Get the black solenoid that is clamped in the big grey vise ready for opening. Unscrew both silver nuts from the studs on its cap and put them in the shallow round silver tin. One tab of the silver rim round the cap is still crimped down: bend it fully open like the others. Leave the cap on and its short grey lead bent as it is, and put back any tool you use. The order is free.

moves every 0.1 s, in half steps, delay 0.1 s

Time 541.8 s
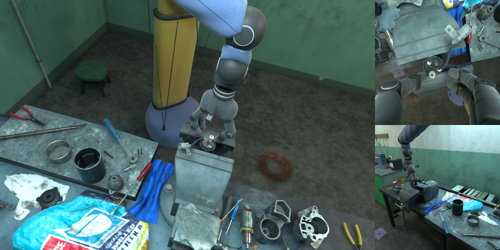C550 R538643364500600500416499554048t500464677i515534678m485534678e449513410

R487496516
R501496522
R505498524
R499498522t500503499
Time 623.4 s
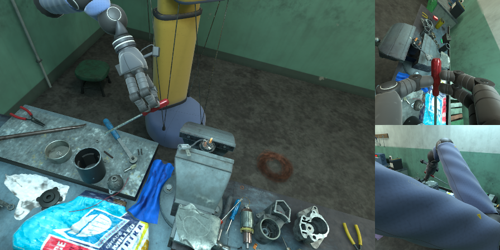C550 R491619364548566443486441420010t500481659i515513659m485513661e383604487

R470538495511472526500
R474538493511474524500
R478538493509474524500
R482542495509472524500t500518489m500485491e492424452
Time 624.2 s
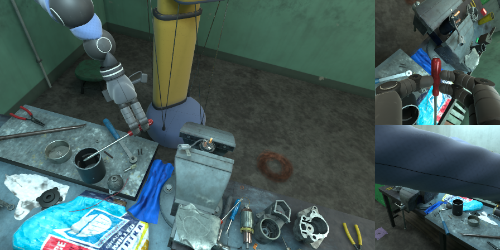C550 R481640361538588472538458418010t500481659i515513659m485513661e378573467

R498558496507480518500e543532461
R504560496507478520500
R506564496507476522500
R508568494507476524500
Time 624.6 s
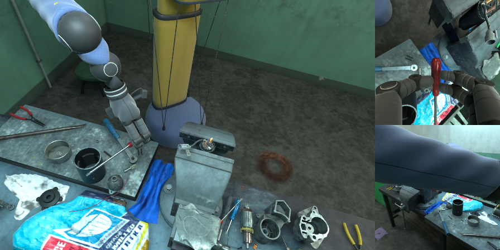C550 R481654359529594483557469424010t500481659i515513659m485513661e386577459

R512572494507476524500
R512570494507474524500e568522448
R510566496507474524500e560496444
R508558496507476524500e554480444
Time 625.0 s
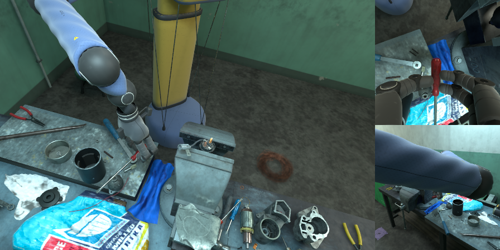C550 R482671358515599493575484436010t500481659i515513659m485513661e400584449

R508554498507478522500e554482448
R508556498505482518500e549486456
R506566500504486512500e541490465
R504564500e529494477
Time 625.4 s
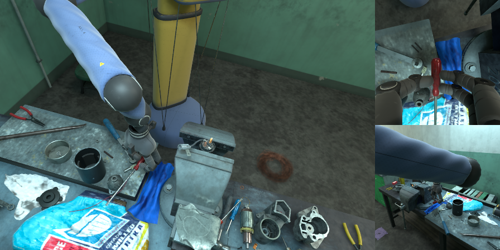C550 R483685357501600500585499448010t500481659i515513659m485513661e411580438

R502552502498498502500e519492483
R500528502498500502500e510492490
R500506504e506500496
Re504502498
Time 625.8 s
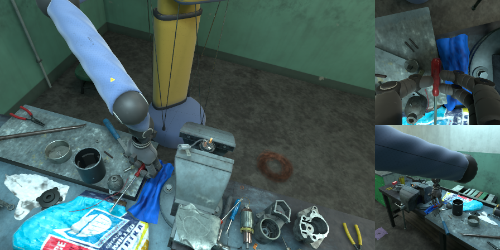C550 R483695356499600500586501449010t500481659i515513659m485513661e415578434

R502496504
hold
hold
hold
R500506502
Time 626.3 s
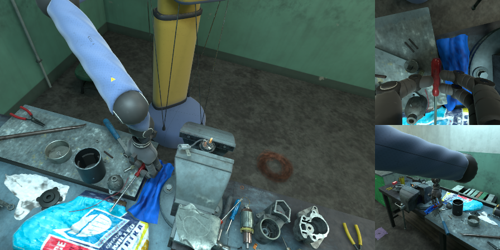C550 R483695356499600500586501449010t500481659i515513659m485513661e415578434

R500518502
R500518504
R500508502
R500500502
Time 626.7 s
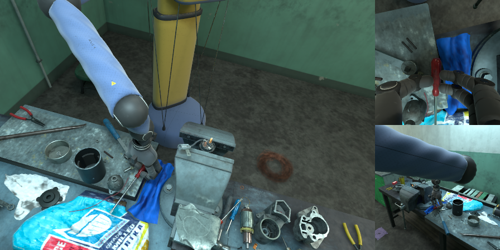C550 R483698357499600500586501449010t500481659i515513659m485513661e416579434

hold
hold
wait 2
R502496502
R502500502
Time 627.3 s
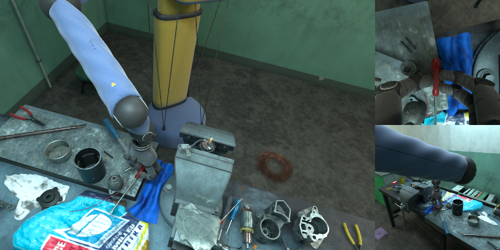C550 R483699356499600500586501449010t500481659i515513659m485513661e416579434

R502502502
R500504504
R500504504
R500504504
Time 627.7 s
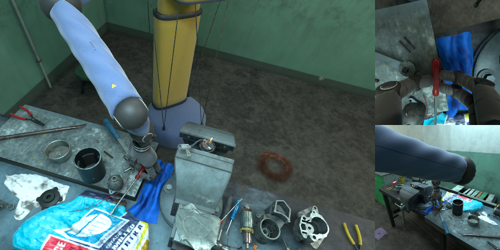C550 R483700356499600500586501449010t500481659i515513659m485513661e416580434

R502496502
hold
R500496502
hold
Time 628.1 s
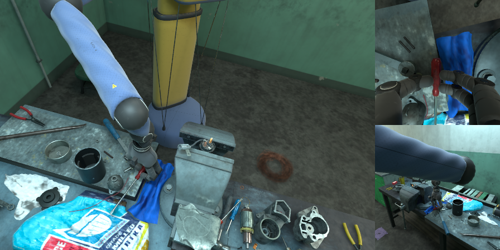C550 R483700356499600500586501449010t500481659i515513659m485513661e416580434

hold
hold
hold
hold
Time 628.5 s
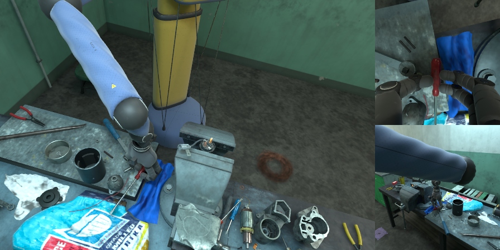C550 R483700356499600500586501449010t500481659i515513659m485513661e416580434

Rt500511494i500491495m500490494
R502496504t500502499i500498499m500498499
Rt500499500i500501500m500501500
Rt500497500i500503500m500503500
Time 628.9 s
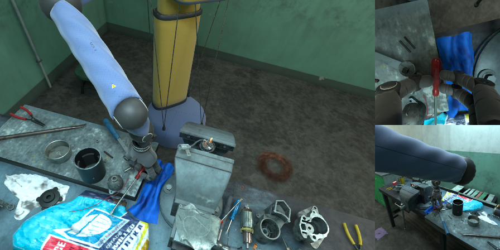C550 R483700356499600500586501449010t500480659i515513659m485514661e416580434

Rt500496500i500504500m500504500
Rt500494500i500507500m500508500
Rt500490501i500510501m500511500
Rt500492499i500509500
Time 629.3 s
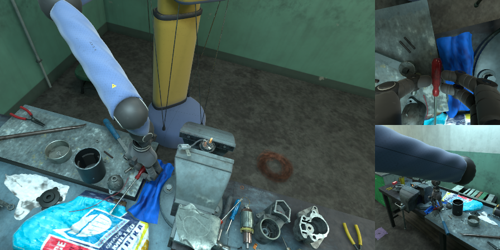C550 R483700357499600500586501449019t500476659i515517659m485518661e416580434

Rt500493499i500506500m500505499
hold
Rt500498500
Rt500499501
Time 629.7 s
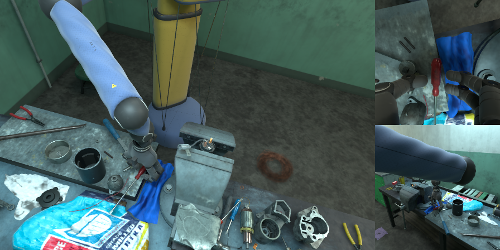C550 R483700356499600500586501449035t500468658i515526660m485526660e416580434

Rt500500501
Rt500501501
Rt500501501
Rt500501501
